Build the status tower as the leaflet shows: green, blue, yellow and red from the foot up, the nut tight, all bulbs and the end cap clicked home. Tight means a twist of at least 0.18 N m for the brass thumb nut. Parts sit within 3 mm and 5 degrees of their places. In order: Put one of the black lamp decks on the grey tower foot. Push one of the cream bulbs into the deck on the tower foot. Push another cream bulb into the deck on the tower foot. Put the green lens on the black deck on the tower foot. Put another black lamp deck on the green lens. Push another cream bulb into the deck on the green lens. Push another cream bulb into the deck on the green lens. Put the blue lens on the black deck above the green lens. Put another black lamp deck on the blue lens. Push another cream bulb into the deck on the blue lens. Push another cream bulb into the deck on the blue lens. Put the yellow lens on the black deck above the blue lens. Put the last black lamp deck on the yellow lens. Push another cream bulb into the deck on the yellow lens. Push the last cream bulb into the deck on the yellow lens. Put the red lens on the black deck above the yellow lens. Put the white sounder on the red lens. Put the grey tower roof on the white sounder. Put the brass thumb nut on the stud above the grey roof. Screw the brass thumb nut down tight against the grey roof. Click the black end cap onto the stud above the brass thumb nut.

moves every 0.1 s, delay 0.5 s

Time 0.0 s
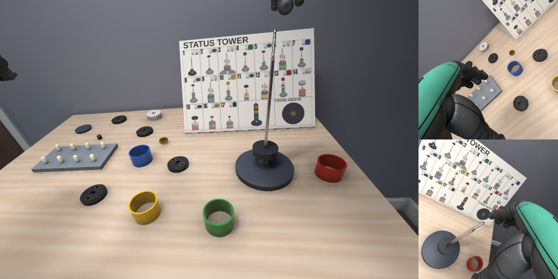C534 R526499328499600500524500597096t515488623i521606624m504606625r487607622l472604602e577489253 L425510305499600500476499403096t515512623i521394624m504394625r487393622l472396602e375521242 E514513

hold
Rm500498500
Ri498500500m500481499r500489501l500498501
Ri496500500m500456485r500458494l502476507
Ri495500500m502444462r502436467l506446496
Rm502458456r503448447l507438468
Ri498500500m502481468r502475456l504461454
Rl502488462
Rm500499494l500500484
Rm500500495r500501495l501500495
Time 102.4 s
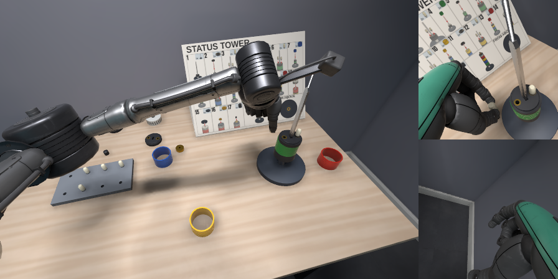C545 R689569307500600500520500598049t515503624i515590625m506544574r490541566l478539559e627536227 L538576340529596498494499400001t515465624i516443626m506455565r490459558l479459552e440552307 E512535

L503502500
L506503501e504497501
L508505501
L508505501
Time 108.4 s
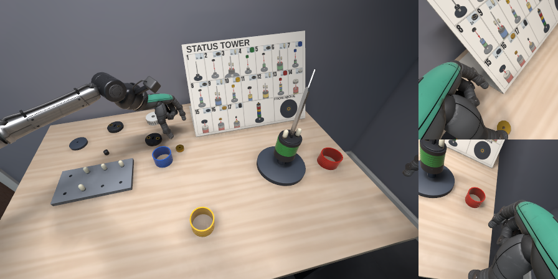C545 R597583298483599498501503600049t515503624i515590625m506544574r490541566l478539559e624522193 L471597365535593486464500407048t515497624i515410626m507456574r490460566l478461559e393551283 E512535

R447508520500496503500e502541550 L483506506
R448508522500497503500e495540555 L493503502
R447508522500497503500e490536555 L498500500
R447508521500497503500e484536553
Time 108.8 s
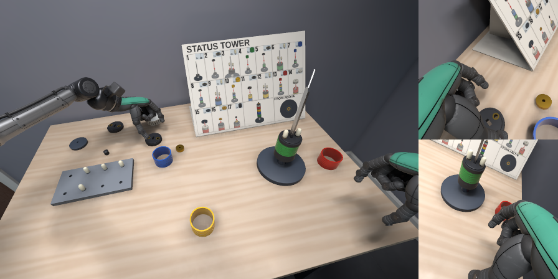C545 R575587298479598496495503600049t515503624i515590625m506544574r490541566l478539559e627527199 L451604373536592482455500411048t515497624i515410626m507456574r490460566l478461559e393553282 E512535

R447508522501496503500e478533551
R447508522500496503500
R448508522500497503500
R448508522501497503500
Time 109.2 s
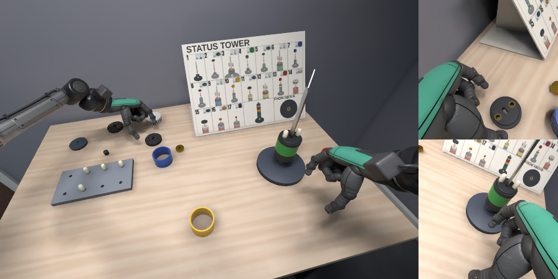C545 R553590306475597495490503599049t515503624i515590625m506544574r490541566l478539559e627542219 L444606375536591481453500412048t515497624i515410626m507456574r490460566l478461559e394555283 E512535

R448508522501497504500 L500500500
R447508522501496504500
R448508522500497503500e462512534
R448509522500497503500e460509532
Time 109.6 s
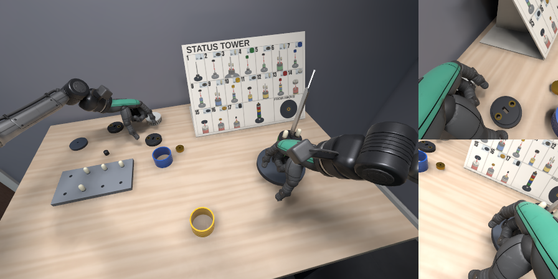C545 R532594315471596492485503599049t515503624i515590625m506544574r490541566l478539559e619556240 L444606375536591481453500412048t515497624i515410626m507456574r490460566l478461559e394555283 E512535

R448508522501497503500e459508529
R448509522501497504500e457508525
R449508522501497504500e457505522
R452508521501497503500
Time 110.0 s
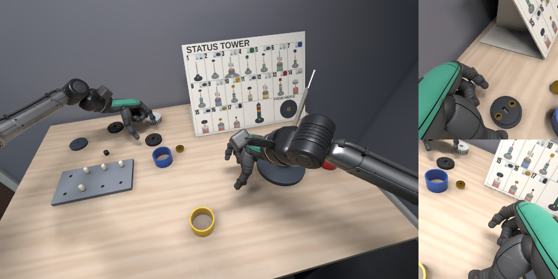C545 R511597324467594491480502598049t515503624i515590625m506544574r490541566l478539559e605565256 L444606375536591481453500412048t515497624i515410626m507456574r490460566l478461559e394555283 E512535

R459507517501497503500
R470505513
R483502508
R494501504501500501500
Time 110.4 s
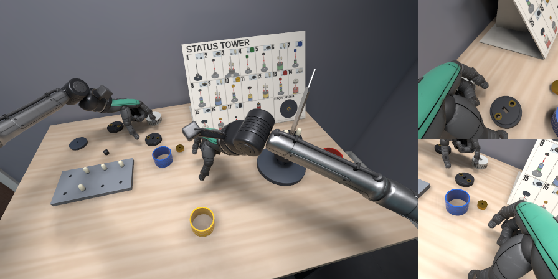C545 R489601332464593489475502597049t515503624i515590625m506544574r490541566l478539559e588568269 L444606375536591481453500412048t515497624i515410626m507456574r490460566l478461559e394555283 E512535

hold
hold
hold
hold
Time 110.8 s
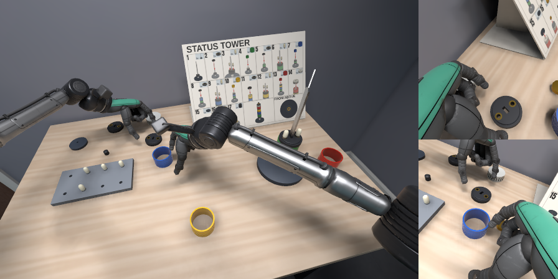C545 R474603339462592488472501596049t515503624i515590625m506544574r490541566l478539559e572569275 L444606375536591481453500412048t515497624i515410626m507456574r490460566l478461559e395555283 E512535

hold
R501499500
R502499500
hold
hold
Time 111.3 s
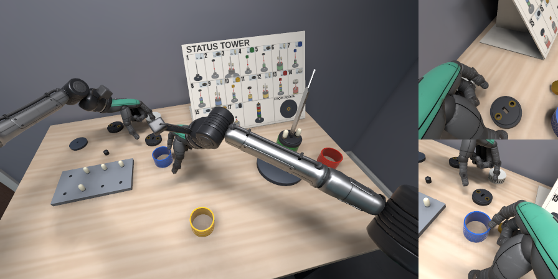C545 R473604339461591489472500596049t515503624i515590625m506544574r490541566l478539559e571569275 L444606375536591481453500412048t515497624i515410626m507456574r490460566l478461559e394555283 E512535

hold
R497500505
R493500512
R489499522
R486499528
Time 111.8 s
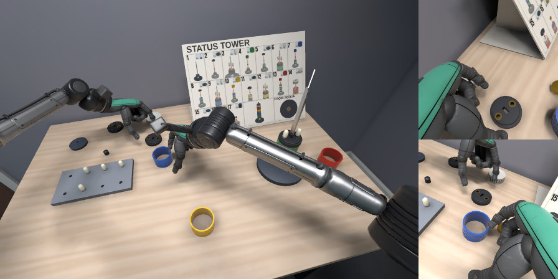C545 R474603339461591489472500596049t515503624i515590625m506544574r490541566l478539559e571569275 L444606375536591481453500412048t515497624i515410626m507456574r490460566l478461559e394555283 E512535

R487499526500500500500
R490500518e483487508
R495500509e493489506
hold
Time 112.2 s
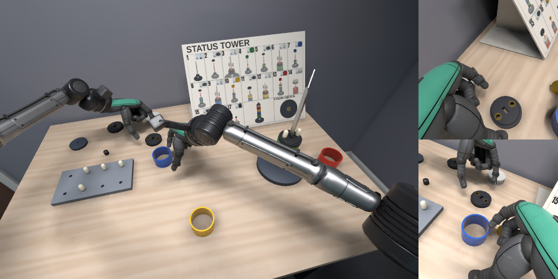C545 R472604342461591488471500596049t515503624i515590625m506544574r490541566l478539559e569568276 L444606375536591481453500412048t515497624i515410626m507456574r490460566l478461559e394555283 E512535

hold
hold
hold
R498504499
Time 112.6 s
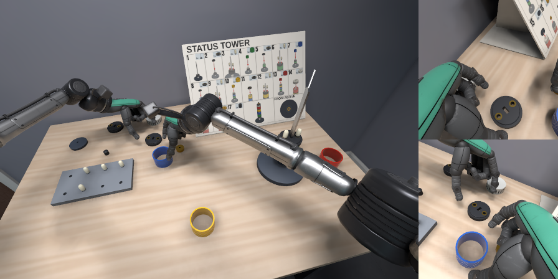C545 R468604351461591488471501596049t515503624i515590625m506544574r490541566l478539559e560565279 L444606375536591481453500412048t515497624i515410626m507456574r490460566l478461559e395555283 E512535

R495510499e497499501
R492518497e495497502
R490521497t500503500i500496500e493496502
R491520497t500505500i500494500e493497501
R494515498t500505500i500494500e494498501
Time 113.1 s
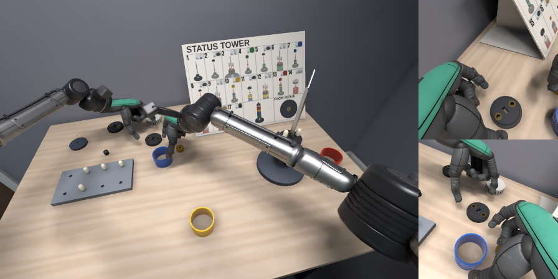C545 R467604352461591488472500596049t515503624i515590625m506544574r490541566l478539559e560563280 L444606375536591481453500412048t515497624i515410626m507456574r490460566l478461559e394555283 E512535

R497507499t500505500i500494500
Rt500504500i500494500
Rt500504500i500495500
Rt500504500i500495500
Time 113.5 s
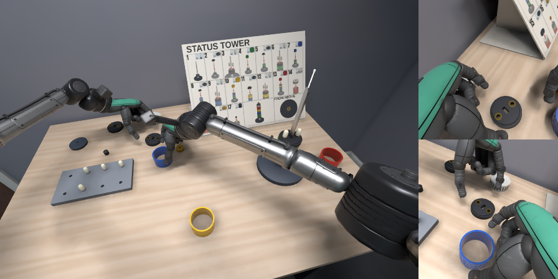C545 R465610351461591488472500596048t515504624i515590625m506544574r490541566l478539559e558562281 L444606375536591481453500412048t515497624i515410626m507456574r490460566l478461559e394555283 E512535

Rt500501500i500498500
Rt500505500i501494500m500500498r500500499l501500499
Rt500507500i501493500m500500497r500500497l501500497
Rt500508500m500500497
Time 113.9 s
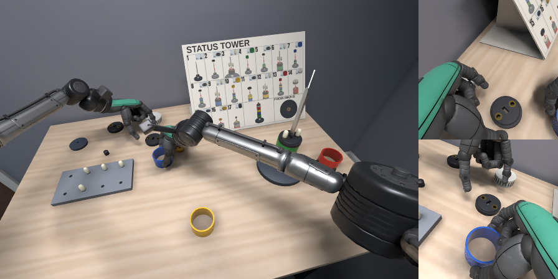C545 R463614351461591488472500596038t515510624i515582625m506544574r490541566l478539559e556562281 L444606375536591481453500412048t515497624i515410626m507456574r490460566l478461559e394555283 E512535

Ri500493499m500500497r500500497
Rm500500497r500500497l500500498
Rt501508499m500500497l500500498
R500497500m500500497r500500497l500501498
R500492499e502493503
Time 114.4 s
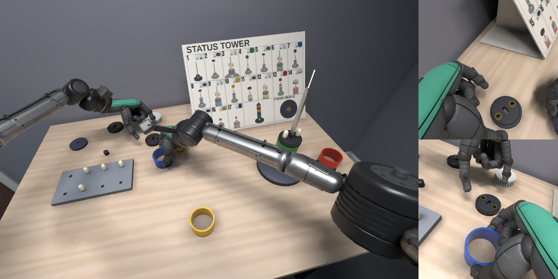C545 R463614351461591488472500596036t515511624i515579625m506544573r490541564l479539558e556562281 L444606375536591481453500412048t515497624i515410626m507456574r490460566l478461559e394555283 E512535

R501482499i501492500m500500497r500501498l501501498e506484507
R503471499e509480508
R507462500e513480507
R512455500t500507500i501492499m500501499r500501499l500500499e517480505
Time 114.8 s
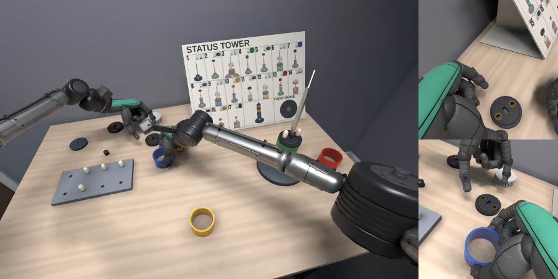C545 R463614351461591488472500596035t515511624i515579625m506544568r490540561l479540555e556562281 L444606375536591481453500412048t515497624i515410626m507456574r490460566l478461559e395555283 E512535

R517450499
R521448499
R525448498
R529451498
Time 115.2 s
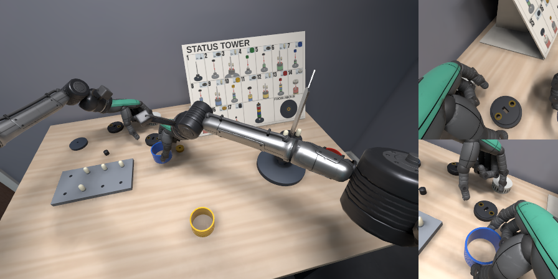C545 R464605351461591489472500596035t515512624i515579626m506544565r490541558l479541553e558557283 L444606375536591481453500412048t515497624i515410626m507456574r490460566l478461559e395555283 E512535

R535456498e528480497
R540461499e530486494
R545464499e531491491
R547467498
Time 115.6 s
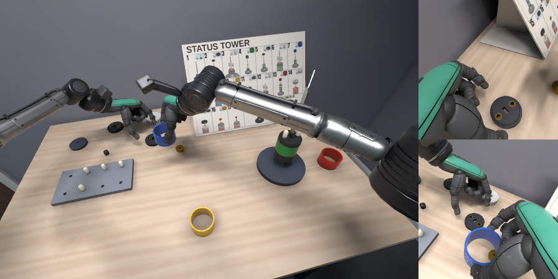C545 R471586350461591489472500596036t515511624i515579625m506545565r490542558l478541552e566549284 L444606375536591481453500412048t515497624i515410626m507456574r490460566l478461559e394555283 E512535

R549467498
R549467498
R549467498
R548468498
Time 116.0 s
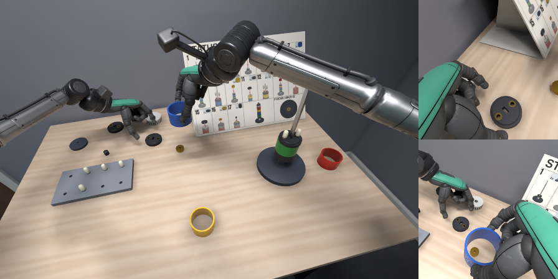C545 R485568350460591489472499596036t515511624i515579625m506545565r490542558l478541552e577542283 L444606375536591481453500412048t515497624i515410626m507456574r490460566l478461559e395555283 E512535

R548468498499500499500
R548467498e521485486
R549467498
R549467498
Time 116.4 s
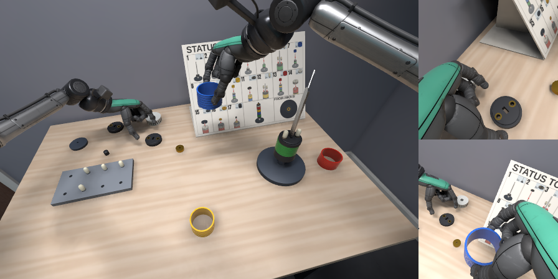C545 R504555349460591489472499596036t515511624i515579625m506545565r490542558l478541552e590539278 L444606375536591481453500412048t515497624i515410626m507456574r490460566l478461559e394555283 E512535

R548467498t501508499
R547467498
R547473498
R546481498
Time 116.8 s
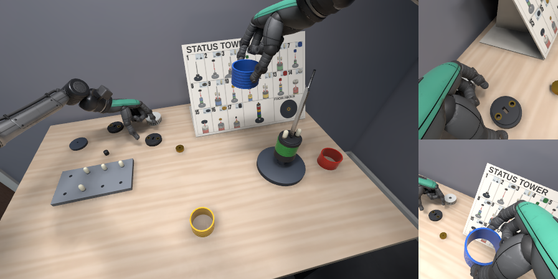C545 R523542348461591489472500596036t515511624i515579625m506545565r490542558l478541552e599535272 L444606375536591481453500412048t515497624i515410626m507456574r490460566l478461559e394555283 E512535

R545496498e514498485
R541512498
R534521499
R525519499
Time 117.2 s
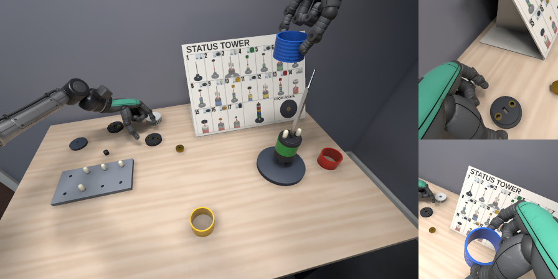C545 R542529347461591488472500596036t515511624i515579625m506545565r490542558l478541552e605530267 L444606375536591481453500412048t515497624i515410626m507456574r490460566l478461559e394555283 E512535

R514512499
hold
hold
R500500500
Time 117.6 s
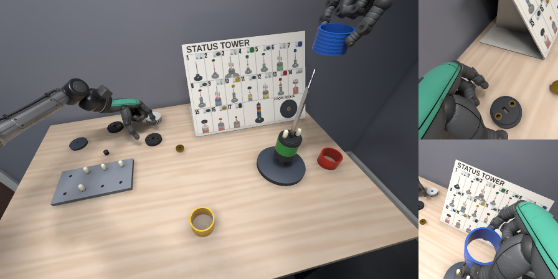C545 R559529346461591488472500596036t516511624i515579625m506545565r490542558l478541552e610529262 L444606375536591481453500412048t515497624i515410626m507456574r490460566l478461559e394555283 E512535

hold
R499500500 L501500500
R494499498 L502504499
R488500497 L504510498
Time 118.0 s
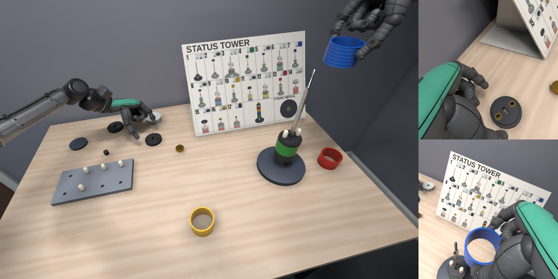C545 R564534345461591488472500596036t516511624i515579625m506545565r490542558l478541552e613532259 L444606375536591481453500412048t515497624i515410626m507456574r490460566l478461559e394555283 E512535

R480502495 L507518496e502503501
R474506493 L509522495t500498500
R476516493 L509520495t500495500i500503500
R483528495 L506516496
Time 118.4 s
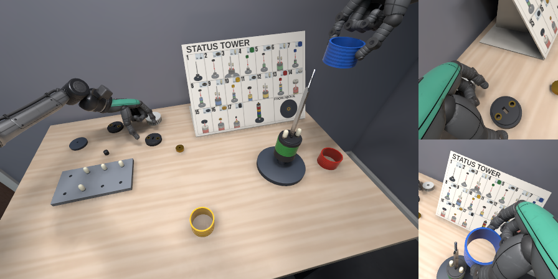C545 R564534345461591488472500596036t516511624i515579625m506545565r490542558l478541552e613532259 L444606375536591481453500412048t515497624i515410626m507456574r490460566l478461559e394555283 E512535

R491541498 L503508498t500496500
R497549499 Lt500496500i500503500
R500554500e507519487
R500554500 Lt500496500i500503500
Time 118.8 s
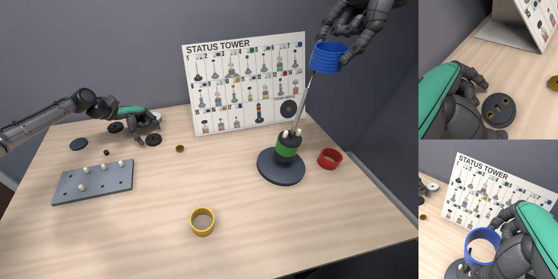C545 R556536343461591488472500596036t516511624i515579625m506545565r490542558l478541552e613533259 L447614374536591481453500412047t515496624i515410626m507456574r490460566l478461559e395556283 E512535

R500552500 Lt500496500i500503500
R500548500 Lt500496500
R500541500 Lt500496500i500503500
R500532500 Lt500496500i500504500
